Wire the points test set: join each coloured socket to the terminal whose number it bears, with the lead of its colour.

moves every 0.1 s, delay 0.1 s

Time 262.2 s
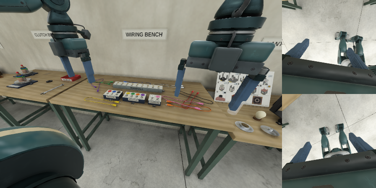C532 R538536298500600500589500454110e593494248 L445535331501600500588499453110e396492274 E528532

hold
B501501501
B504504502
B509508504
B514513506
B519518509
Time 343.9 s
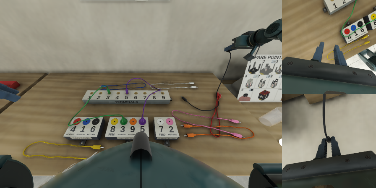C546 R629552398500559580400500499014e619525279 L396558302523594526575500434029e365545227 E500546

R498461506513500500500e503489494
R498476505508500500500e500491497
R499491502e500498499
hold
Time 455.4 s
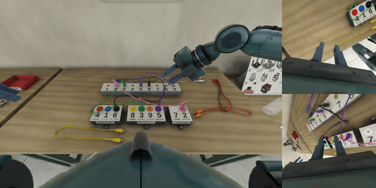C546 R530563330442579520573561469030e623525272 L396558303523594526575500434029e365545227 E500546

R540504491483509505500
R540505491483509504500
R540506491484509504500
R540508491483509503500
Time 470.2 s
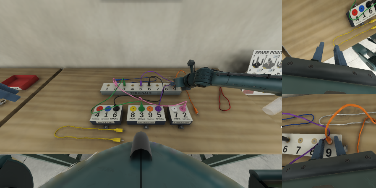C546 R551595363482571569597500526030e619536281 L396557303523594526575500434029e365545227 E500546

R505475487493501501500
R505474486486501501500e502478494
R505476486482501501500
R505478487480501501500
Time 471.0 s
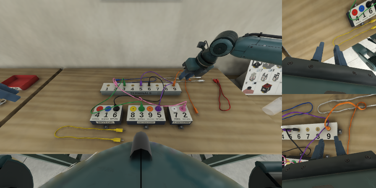C546 R557575351483593531598512519030e618523279 L396558303523594526575500434029e365545227 E500546

R510483485480502499500
R511485485480502499500e491488507
R514488485480502499500
R516492484481502498500
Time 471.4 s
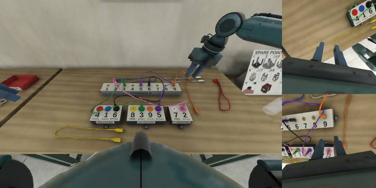C546 R562569345485599504598515512030e615519282 L396558303523594526575500434029e365545227 E500546

R517499484481502497500
R517505485481502497500
R516512488480502497500
R514517491480502497500
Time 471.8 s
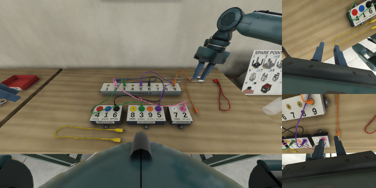C546 R569570338488597477599513505030e612519285 L396558303523594526575500434029e365545227 E500546

R512521493481502496500
R509522495481502496500
R507523496481502495500
R505524498481502495500e476513522
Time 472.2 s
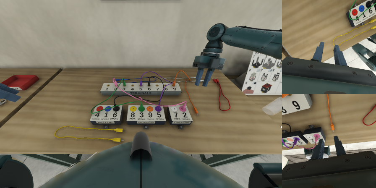C546 R573578336492588454600509499030e608523291 L396558303523594526575500434029e365545227 E500546

R504525498481501495500e473515522
R502525499482501495500e467513524
R501524500487501496500e472511518
R501520500493500497500e482510511
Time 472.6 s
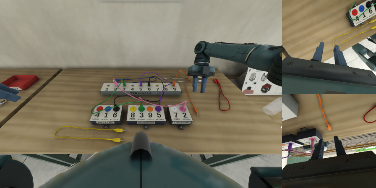C546 R574588335496573432600501496030e596529301 L396558303523594526575500434029e365545227 E500546

R501512499e492506506
hold
R500500501
hold
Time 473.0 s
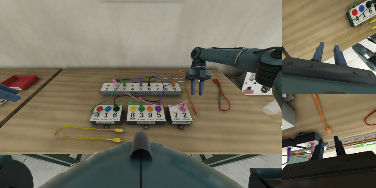C546 R574592335498571429600499496030e591532304 L396558303523594526575500434029e365545227 E500546

R500502498
R500511486500499500500
R499519473500497500500
R498524466500496501500
R498524467500497501500
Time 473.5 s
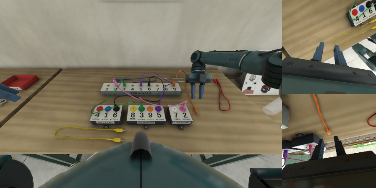C546 R574598328500571429600499499030e599532299 L396558303523594526575500434029e365545227 E500546

R499521478500498500500
R500517490e503503498
R500513498
R500510500
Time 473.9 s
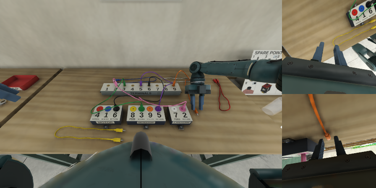C546 R574605320501571429600500502030e602534297 L396558303523594526575500434029e365545227 E500546

hold
hold
hold
R499503500
R499502500501500500470
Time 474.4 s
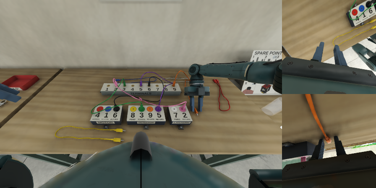C546 R574607320501570429600500502030e601535298 L396558303523594526575500434029e365545227 E500546

hold
hold
hold
hold
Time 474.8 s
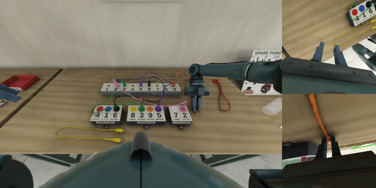C546 R573607320501571430600500502014e601534298 L396558303523594526575500434029e366545227 E500546

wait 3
R500491503
R499480506
R496469509505501497500
R494466509510502494500
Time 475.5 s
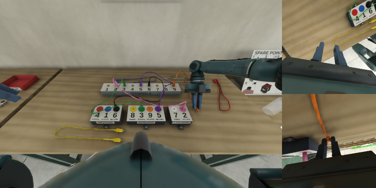C546 R573600322502573431600498501014e602531297 L396558303523594526575500434029e365545227 E500546

R491466509514502492500e504470491
R489468507516502491500e503469490
R486470505516503491500e501470490
R483471504516503492500e500474491
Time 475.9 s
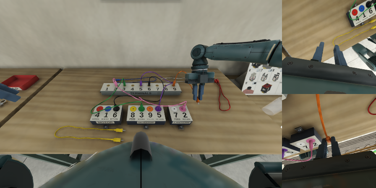C546 R569588325509584447599487497014e603521294 L396558303523594526575500434029e365545227 E500546

R480473503516503492500
R477475501517503492500
R475478499517504493500
R473480498517504494500
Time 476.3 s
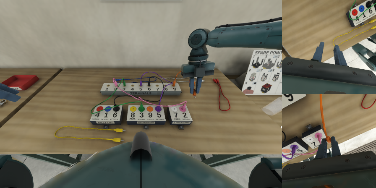C546 R559576326519594471596477487014e602508290 L396558303523594526575500434029e365545227 E500546

R472482497517504495500
R471485496517504495500
R469488495517504495500e481477498
R468491494517504495500
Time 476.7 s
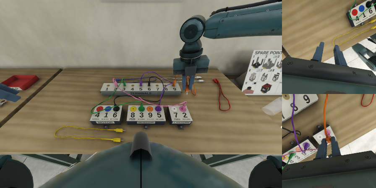C546 R548570325524597491594475477014e598502289 L396558303523594526575500434029e365545227 E500546

R467494493518504496500
R467497492518504497500
R468500491518504497500
R468503491518504498500
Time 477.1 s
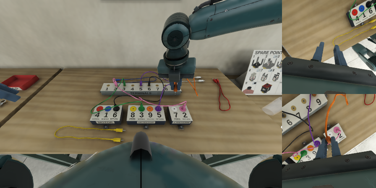C546 R533567321531593518590477464014e584491290 L396558303523594526575500434029e365545227 E500546

R468506491518504498500
R469509492518503499500
R470513492518503499500e451489502
R473517492518503500500
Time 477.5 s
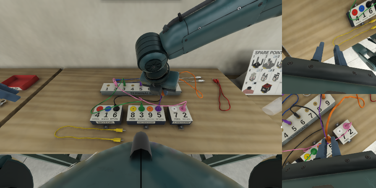C546 R521570318534586538588485456014e571487291 L396558303523594526575500434029e365545227 E500546

R477522492519503500500
R481526494518503500500
R488526496513502500500
R494522498508501501500
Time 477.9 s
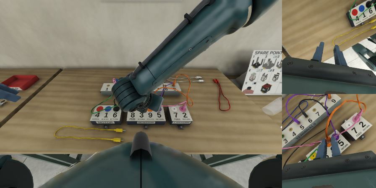C546 R512581315536572559587498450014e545488292 L396558303523594526575500434029e366545227 E500546

R498514499
hold
hold
hold
R500509501
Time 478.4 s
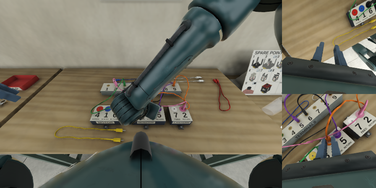C546 R511585315535571561586500450014e542490293 L396558303523594526575500434029e365545227 E500546

R500517502e493514509
R500516503e497517511
R500509504e502514510
R500503505e504508506
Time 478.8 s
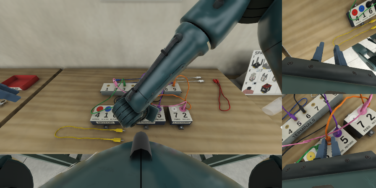C546 R511590315535571561586500450014e541496297 L396558302523594526575500434029e365545227 E500546

R500500506
R500499506
R500499505
hold
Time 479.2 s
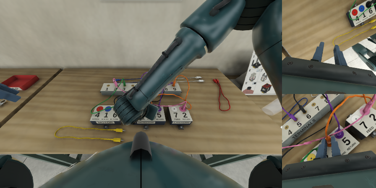C546 R511591318535571561586500450014e542496298 L396558303523594526575500434029e365545227 E500546

hold
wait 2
R500502500
R500503499
R500505499e498507503
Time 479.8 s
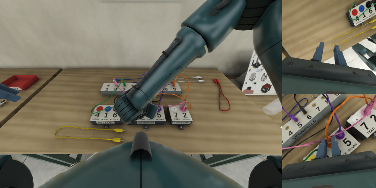C546 R511591318535571561586500450014e542497298 L396558303523594526575500434029e365545227 E500546

R500507500e500510506
R500509501e501513508
R500509500e501514508
R500507500500500500500e501510505
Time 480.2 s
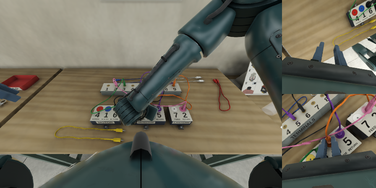C546 R511594318535571561586500450014e542501301 L396558303523594526575500434029e365545227 E500546

Re500505502
hold
hold
R500507501e501508504
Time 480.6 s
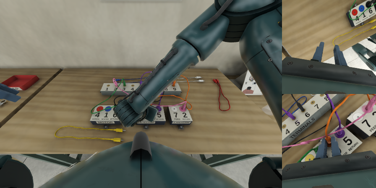C546 R511594318536570562586500450014e542502301 L396558303523594526575500434029e365545227 E500546

R500511501e502513507
R501513501e503516508
R501514501e504516508
R501512501e504513506
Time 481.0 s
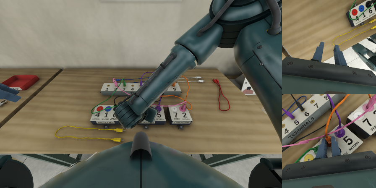C546 R511596318536569562586500450014e542505303 L396558303523594526575500434029e365545227 E500546

Re502509504
hold
hold
R501506501
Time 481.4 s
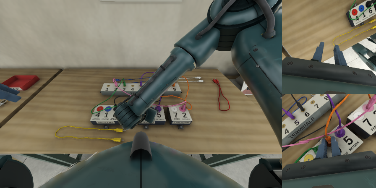C545 R511596319536569563586501449014e543507304 L396558303523594526575500434029e365545227 E500546

R501501501
R501499500
hold
R501499500500500500500
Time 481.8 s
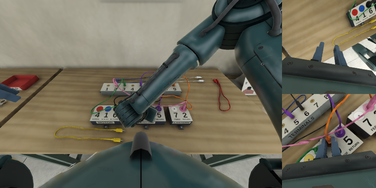C546 R511595318535571561586500450014e544506303 L396558302523594526575500434029e365545227 E500546

hold
R500499500500500499516 L501500500
L504500499499497498500
R500498499500500500500 L509500498498493496500
R498490497 L514501498496489494500
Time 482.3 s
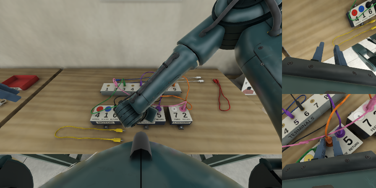C546 R511595318536571561587500450025e544506304 L397558302523594526576499435029e365545227 E500546

R498478494499499500500 L518501497495486493500
R502464497496495499500 L521501497494484492500
R508454503493490499500e541469485 L521501497493484491500
R518454512491487499500 L521502497493484491500
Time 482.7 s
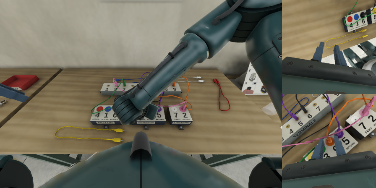C546 R511584317533573560589497454030e554497300 L405558301529593523587485454029e365544228 E500546

R527460517490486499500 L521502497493484492500
R535467520490485499500 L521502497493484492500
R539471521491484499500 L521502497493484492500
R543476519492484499500e568506471 L520503497492485492500
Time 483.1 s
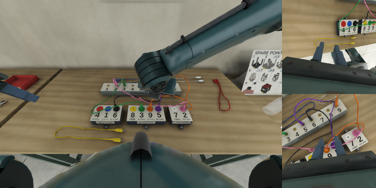C546 R523568324522581555596491474030e584493291 L414559300535591521593470478029e365543228 E500546

R546479516492484499500e564511467 L520503497492485492500
R549482511493483499500e561518463 L520504497492485492500
R551485507493483499500 L520504497492484493500
R552488502493483499500 L521504497491485493500
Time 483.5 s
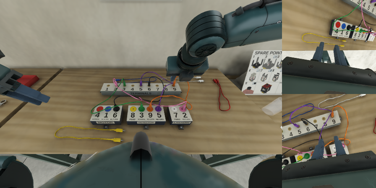C546 R543559330510587549599489499030e610500276 L422560298541589519591458502029e365542230 E500546

R553490498494483499500 L520504497491485493500
R552492492495483500500 L520505497490485493500
R552494486495483500500 L520506497490485493500
R551496482495482500500 L520506498490485493500
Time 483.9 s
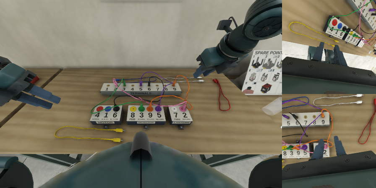C546 R565555328499591542597490524030e627516258 L431562297546587515583451528029e365540232 E500546

R550498478495482501500 L519506498490485493500
R547499474495482501500 L519507497490486493500
R546501470496482501500 L519508497490486493500
R544504467497482501500 L518508498490486494500
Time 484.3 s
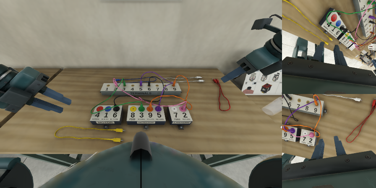C546 R585554318487593534587495549030e634533241 L439565296552584513569450552029e365539234 E500546

R541506466497483502500 L518508498489486494500
R532507471497487501500e499532477 L518510497488486494500
R522508479498492500500 L517511497488486494500
R511505489 L517512498489486494500
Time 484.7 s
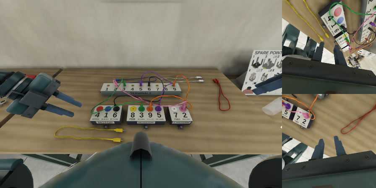C546 R601557306477594527575499566030e634547231 L447569295557582510552455573029e365538236 E500546

R504502496 L516512498489486494500
L515513498488487494500
L514514498487487494500
L514515498487487495500
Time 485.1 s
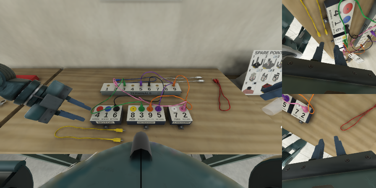C546 R603558304477594526574500567030e634548230 L454574294562578507532466588029e365538239 E500546

L512516498487487495500
L510518499487487495500
L509519499487488495500
L508519499487488495500
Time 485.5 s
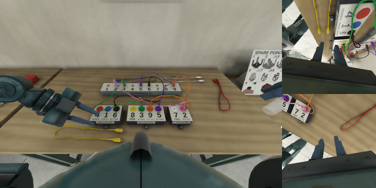C546 R603558304478594525574500567030e634548230 L459581293567574504513483598029e365538242 E500546

L506519499487488496500
L503519499490492497500
L502518499494495498500
L501512500
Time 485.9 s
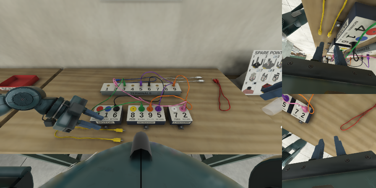C546 R603558304478594525574500567030e634548230 L461589293571571502498499600029e366539244 E500546

hold
hold
hold
L514510501500499500491
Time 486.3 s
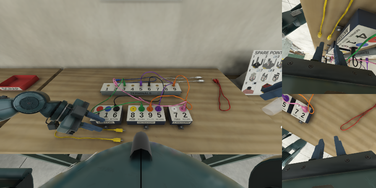C546 R602558304478594525574500567030e634548230 L461591293571571502497500600029e366539244 E500546

L529520503
L536524503501499501500
L534523503501498501500
L523520501
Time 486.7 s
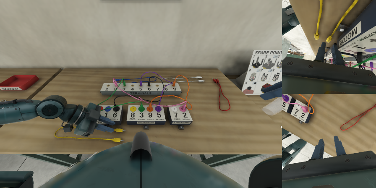C546 R602558304478594525574500567030e634548230 L474600294570571504495500600020e370539262 E500546

L510517500
L502513500
L500510500
L500506500
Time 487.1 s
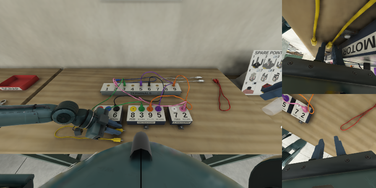C546 R603557304478594525574499567030e634548230 L477605294571571504495500600021e372541266 E500546

hold
hold
hold
L499503500
L499501500500500501480
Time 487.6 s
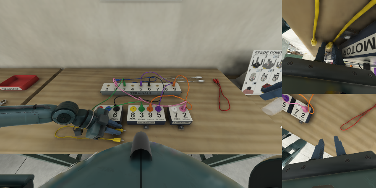C546 R603558304478594525574500567030e634548230 L477605294571570504494500600020e372542266 E500546

hold
hold
hold
hold
hold
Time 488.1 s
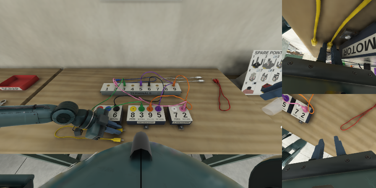C546 R603558304478594525574500567030e634548230 L477605294571571504495500600013e372541266 E500546

L496490501
L493479502501501500500
L492474501505505500500
L494478500510509501500e494492488
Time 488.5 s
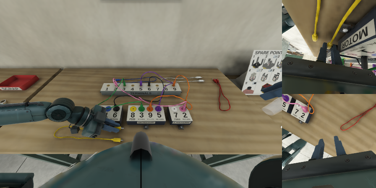C546 R602557304478594525574500567030e634548230 L474599294570571504497497600013e370539262 E500546

L496482501513512501500e496493489
L496484501515513501500e498495490
L497485501515513501500
L497485502515513501500
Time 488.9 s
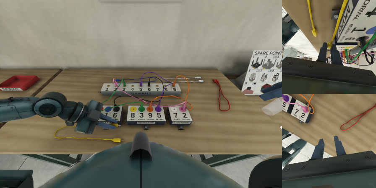C546 R602558304478594525574500567030e634548230 L473592295570571507515476596013e369538257 E500546

L498485502514514502500
L498485502514514502500
L498485503514513502500
L498485504515513501500
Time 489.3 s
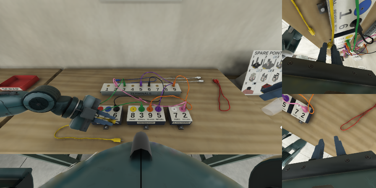C546 R602558304478594525574500567030e634548230 L472586296570571508534457584013e368537255 E500546

L499486504515513501500
L500486504514513502500
L501486504514513502500
L501486505514514502500
